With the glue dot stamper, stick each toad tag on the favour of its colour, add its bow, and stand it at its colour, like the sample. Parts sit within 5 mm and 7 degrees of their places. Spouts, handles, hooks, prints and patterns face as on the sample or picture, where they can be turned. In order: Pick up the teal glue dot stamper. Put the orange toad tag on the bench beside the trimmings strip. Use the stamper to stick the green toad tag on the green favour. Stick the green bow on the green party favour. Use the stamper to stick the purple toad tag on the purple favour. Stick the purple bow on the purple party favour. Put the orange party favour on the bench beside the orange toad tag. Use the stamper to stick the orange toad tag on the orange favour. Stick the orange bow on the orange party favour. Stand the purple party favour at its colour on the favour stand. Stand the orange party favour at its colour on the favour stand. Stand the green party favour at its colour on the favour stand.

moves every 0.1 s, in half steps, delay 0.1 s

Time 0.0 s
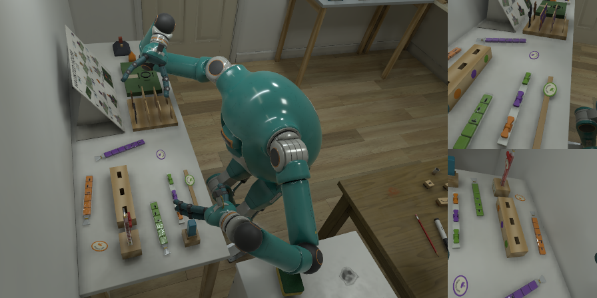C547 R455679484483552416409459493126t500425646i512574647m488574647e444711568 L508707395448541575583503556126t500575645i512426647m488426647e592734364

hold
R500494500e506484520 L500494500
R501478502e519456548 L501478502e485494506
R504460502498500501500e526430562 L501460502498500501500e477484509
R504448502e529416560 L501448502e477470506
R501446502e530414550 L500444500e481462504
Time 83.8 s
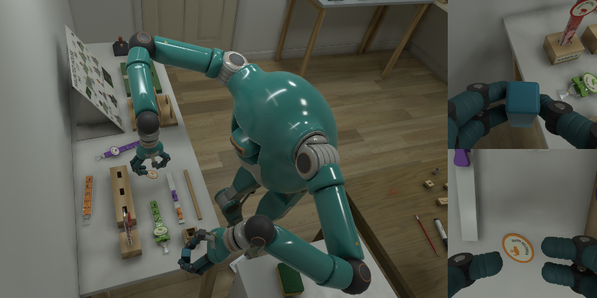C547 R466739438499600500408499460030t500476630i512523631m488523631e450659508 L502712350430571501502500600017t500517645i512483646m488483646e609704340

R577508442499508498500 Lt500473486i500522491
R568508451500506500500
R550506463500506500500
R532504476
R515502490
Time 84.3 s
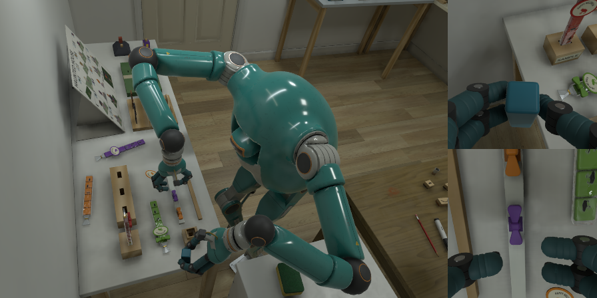C547 R485741424500600500406500467030t500476630i512523631m488523631e454660489 L502712350429571501502500600017t500517645i512483646m488483646e609704340

hold
hold
R500516500
R500534500500502500500
R500544500
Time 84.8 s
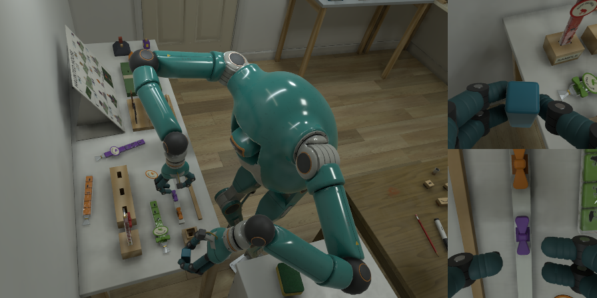C547 R487742423500600500406500467030t500476630i512523631m488523631e454661487 L502712350429571501502500600017t500517645i512483646m488483646e609704340

R500542500
R500532500
R500522500
R500512500
hold
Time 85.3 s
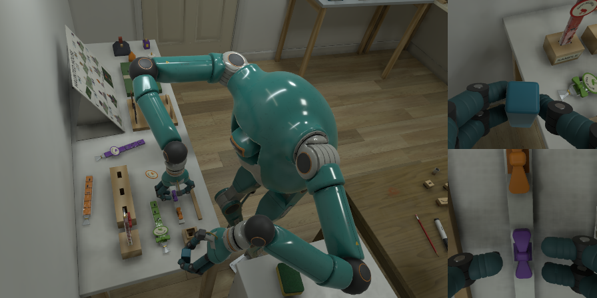C547 R487752423500600500405500468030t500476630i512523631m488523631e454667485 L502712350429571501502500600017t500517645i512483646m488483646e609704340

hold
hold
Rt500506500i500495500m500495500
hold
Ri500495500m500495500
Rt500503500i500495500m500495500
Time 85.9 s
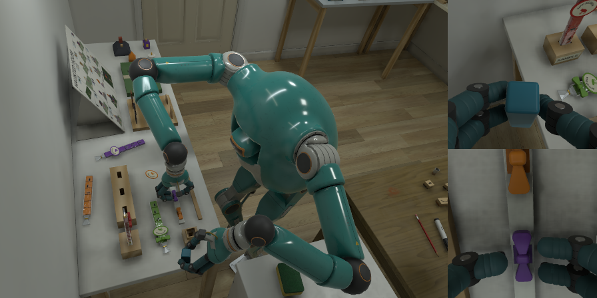C547 R487752423500600500405500468021t500481630i512519631m488519631e454667485 L502712350429571501502500600017t500517645i512483646m488483646e609704340

Rt500502500i500495500m500495500
Rt500502500i500495500m500495500
Rt500503500i500495500m500495500
Rt500504500i500495500m500495500
Rt500504500i500498500m500495500
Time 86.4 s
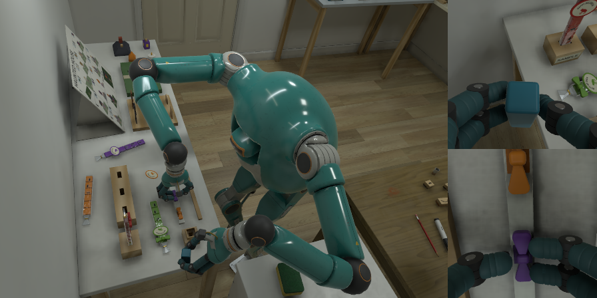C547 R487752423500600500405500468011t500484630i512513631m488512631e454667485 L502712350429571501502500600017t500517645i512483646m488483646e609704340

Rt500504500i500500499m500500499
Rt500504499m500501499
Rt500501498i500497498m500497498
Rt500502497i500494498m500494498
Rt500504497i500492497m500492497
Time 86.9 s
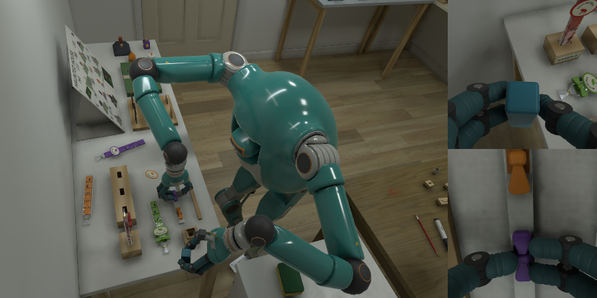C547 R487752423500600500405500468007t500488629i512512631m488512631e454667485 L502712350429571501502500600017t500517645i512483646m488483646e609704340

R502494499m500494497
R500486500e501486502
R491474504e500478510
R479464512500498500500
R458466527500496500500
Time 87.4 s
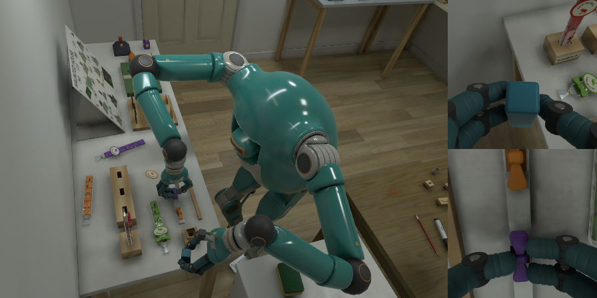C547 R485748424500600500405500468007t500487629i512511631m488510631e454665486 L502712350429571501502500600017t500517645i512483646m488483646e609704340

R433478544500494500500
R418486554500490500500
R412488556502490499500
R412488556502490499500e489494576
R414488555500492500500e494492572
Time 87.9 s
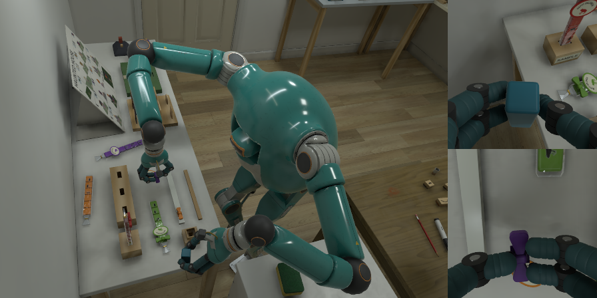C547 R466743436500600500408500461007t500487629i512511631m488510631e450662503 L502712350429571501502500600017t500517645i512483646m488483646e609704340

R414486555500492500500e497494570
R412486556500490500500e500496560
R414488555500490500500
R414488555500490500500
R414486555500490500500
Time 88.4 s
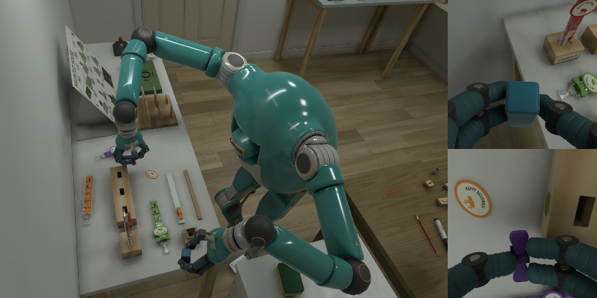C547 R442739451500600500412500453007t500487629i512511631m488510631e449660522 L502712350429571501502500600017t500517645i512483646m488483646e609704340

R412488556501492502500
R414488555501492502500
R419488551500490500500e505498525
R432490542500492500500
R450492530501494502500
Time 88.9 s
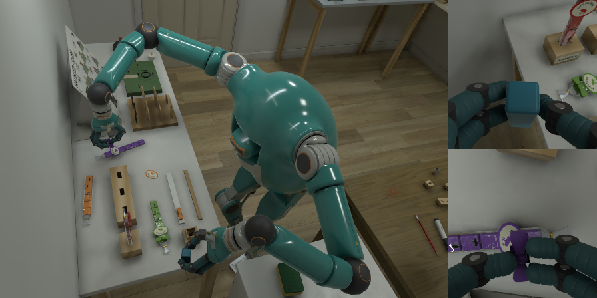C547 R420736466500600500416500446007t500487629i512511631m488510631e450661532 L502712350429571501502500600017t500517645i512483646m488483646e609704340

R472498519
R488498508
hold
hold
R503518493
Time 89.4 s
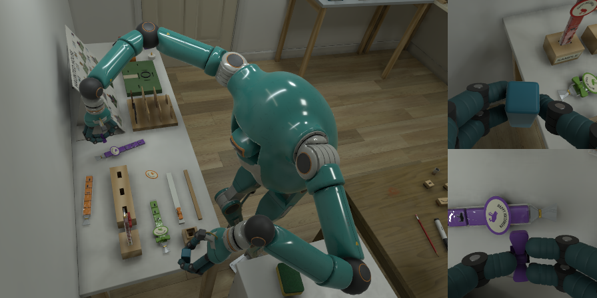C547 R414735470500600500417500444007t500487629i512511631m488510631e451662533 L502712350429571501502500600017t500517645i512483646m488483646e609704340

R505538489
R508556487
R509560484
R506552488
R504538495
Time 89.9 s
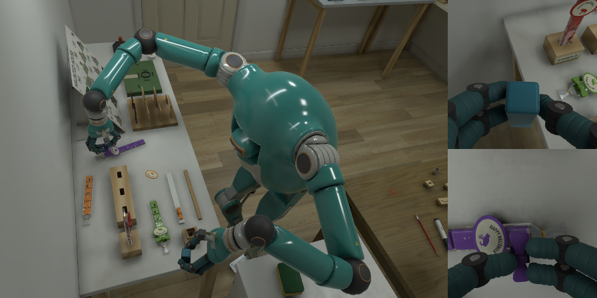C547 R416747466500600501417500444006t500487629i512511631m488510631e449666530 L502712350429571501502500600017t500517645i512483646m488483646e609704340

R502528499
R500520500
R500512500
hold
R500506500499500498500
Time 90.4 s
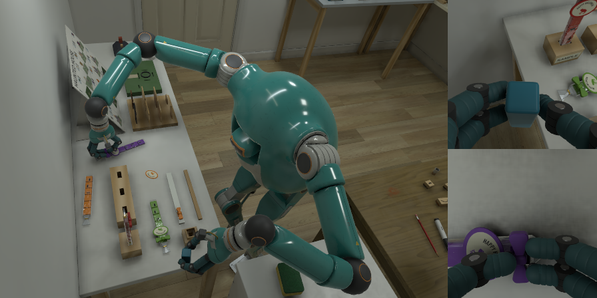C547 R416752466500600500417500444007t500487629i512511631m488510630e449669529 L502712350429571501502500600017t500517645i512483646m488483646e609704340

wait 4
R499502503t500504499i500496498m500496498
R499500503t500501500i500499500m500499500
Rt500499500i500501500m500501500
Rt500497500i500502500m500502500
Rt500496500i500504500m500504500
Rt500495501i500506500m500506500
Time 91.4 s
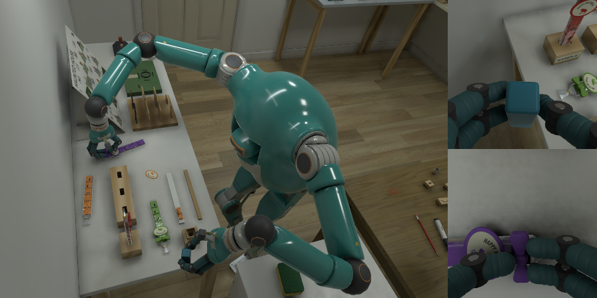C547 R416752466500600500417500444009t500485629i512511631m488511630e449669529 L502712350429571501502500600017t500517645i512483646m488483646e609704340

Rt500496500i500507500m500507500
R502498499t500497500i500505500
R502494499e501490497
R500488500
R500486500
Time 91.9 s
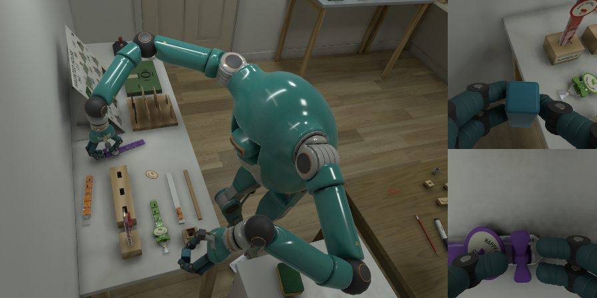C547 R416752466500600500417500444021t500480629i512519631m488518631e449669529 L502712350429571501502500600017t500517645i512483646m488483646e609704340

R500488500
hold
R500498500
Lm500524490
hold
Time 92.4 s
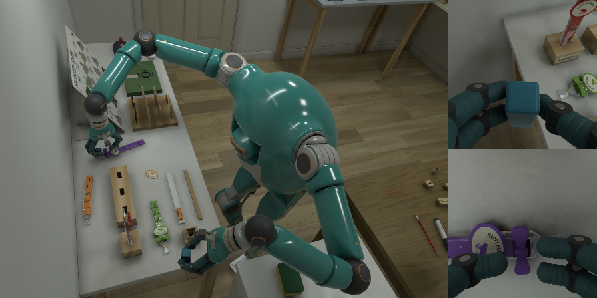C547 R416749466500600500417500444022t500480629i512519631m488519631e449667529 L502712350429571501502500600017t500517645i512483646m488483646e609704340

Rt500505501i500495500m500496500
R501500502t500506501m500495500
R505500504i500495500m500495500
R508500504t500504500i500494500m500495500
R508500504i500495500m500495500
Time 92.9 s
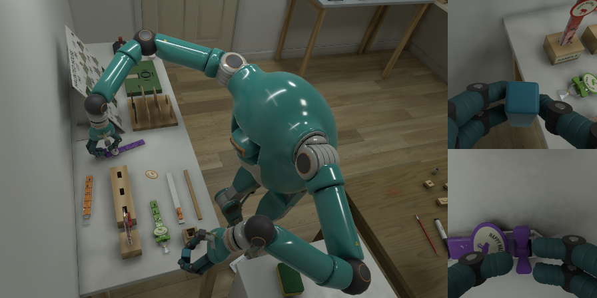C547 R417749466500600500417500444013t500485630i512515631m488515631e449667530 L502712350429571501502500600017t500517645i512483646m488483646e609704340

R506500505t500503500i500494500m500495500
R505500504t500504500i500494500m500495500
R504500502i500494500m500495500
R503502501t500504500m500495500
R500504500t500505500m500496500
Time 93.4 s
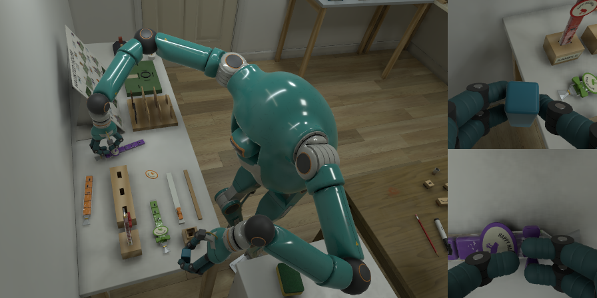C547 R418749467500600500417500444001t500489630i512507631m488508631e449667531 L502712350429571501502500600017t500517645i512483646m488483646e609704340

R500506500t500502499i500499499m500500499
R500508500t500504497i500496498m500496498
R500510500t500509493i500491495m500492495
R501514502t500514489i500487492m500487492
R502518503m500489493
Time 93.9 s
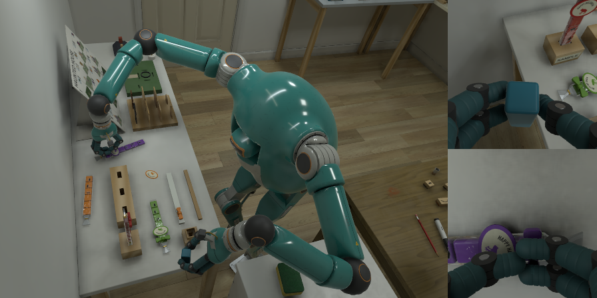C547 R418751467500600500417500444000t500494628i512503630m488503629e449668531 L502712350429571501502500600017t500517645i512483646m488483646e609704340

R503522505t500507496i500494497m500494497
R503524505t500507496i500493498m500494498
R502524506t500512492i500490495m500491495
Ri500492496m500491496
Ri500490496
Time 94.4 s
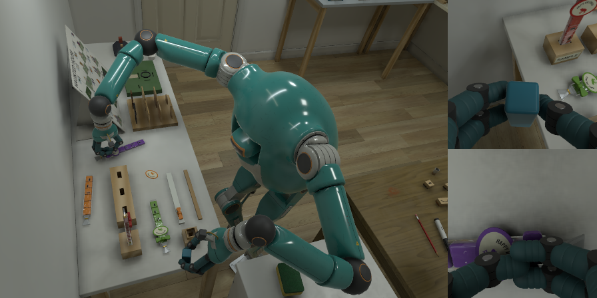C547 R418752467499600499417499444000t500497626i512499626m488500626e449668531 L502712350429571501502500600017t500517645i512483646m488483646e609704340

hold
R503526505
R505536507
R506544508
R507546510
Ri500492497
hold
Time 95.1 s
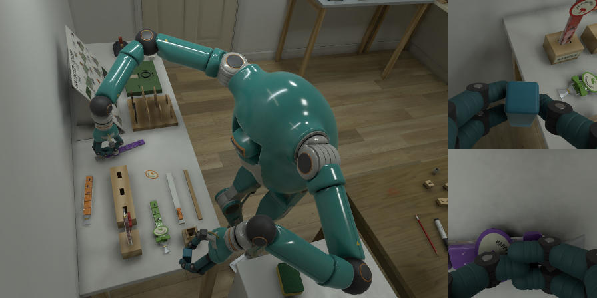C547 R418752467498600498417497445000t500496625i512498625m488499625e449669532 L502712350429571501502500600017t500517645i512483646m488483646e609704340

Rt500512493
R506542508t500511494i500493498m500494498
R505534507t500508496i500495500m500496500
R502524506t500506498i500496501m500497501
R501514504t500505498i500497501m500498501
R499506503t500504499i500500502m500499502
R498498501
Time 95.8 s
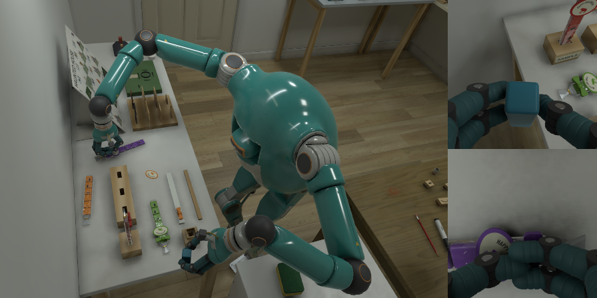C547 R418752467499600499417499444000t500496626i512498626m488499626e449669531 L502712350429571501502500600017t500517645i512483646m488483646e609705340

R497492499
R499486498t500503499i500499500m500498500
R500482500t500502500i500499500m500499500
R500488500i500500499
Rt500501500i500500499m500500499
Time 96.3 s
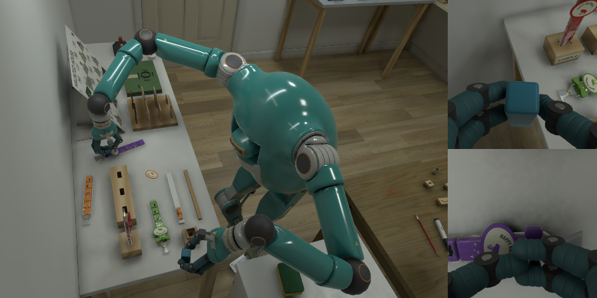C547 R418750467500600500417500444000t500496628i512501629m488501629e449667532 L502711350429571501502500600017t500517645i512483646m488483646e609704340

Rt500499500i500502500m500501500
Rt500499501i500501501m500501501
Ri500501501m500501501
Rt500499500
Ri500502500m500501500
R499502498t500494501i500507501m500506501
R495502496t500487502i500514501m500514501
R493502497t500485502i500514500m500516500
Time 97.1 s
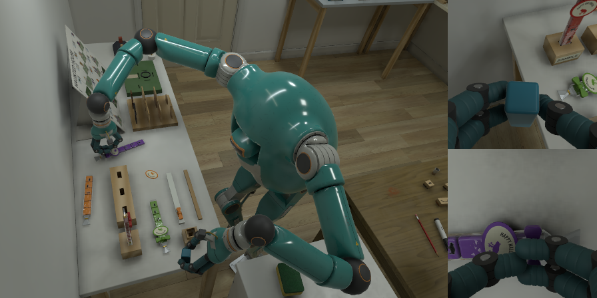C547 R418748467500600500417500444000t500494628i512504630m488504630e449667531 L502712350429571501502500600017t500517645i512483646m488483646e609704340

R493500497t500489500i500512500m500512500
R495500496m500507500
R495500496
R496502498
R497504499
